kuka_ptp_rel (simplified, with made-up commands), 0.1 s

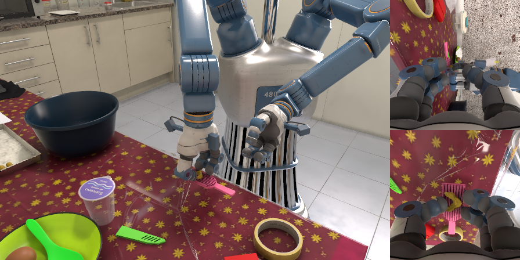R joints 22 58 6 67 -32 48 -133, 586 -353 73, 6 -1 -100, -68 73 -5, 20, tips 0 -23 109, 15 20 110, -16 20 109. L joints 5 87 34 92 -21 -43 128, 563 -222 115, 68 -70 -23, 15 -17 97, 22, tips 0 23 116, 15 -22 117, -15 -21 117. Torso joints 129. Camera 1105 -419 466, -87 10 -48, 12 99 -1

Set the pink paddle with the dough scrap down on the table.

R: PTP_REL {A1 0.24, A2 1.09, A3 -0.14, A4 -0.49, A5 -0.17, A6 -0.69, A7 -0.01}
R: GRIP(5.4)
L: PTP_REL {A1 0.69, A2 -1.03, A3 0.00, A4 2.10, A5 0.27, A6 -0.82, A7 -0.36}
L: GRIP(21.9)
